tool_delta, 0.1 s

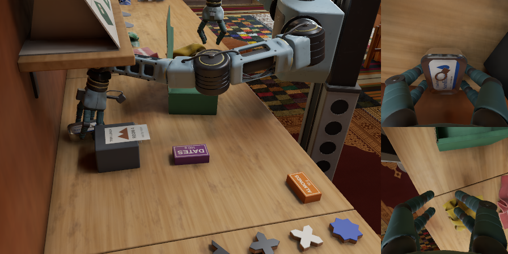R 97 454 1382, 0 100 0, -100 0 10, 37, tips 19 -26 131, 19 27 131, -19 26 131, -19 -27 131. L -293 572 887, -30 95 -13, 39 0 -92, 61, tips 19 38 131, 19 -39 131, -19 -39 131, -19 38 131. Base. Camera 1396, 2 53 85, 100 -3 0

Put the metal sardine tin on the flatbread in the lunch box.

R500500500500500500501t500499500i500500500m500500500r500500500 L515500488500500500485t500492499i500515499m500515499r500486498 B500500500
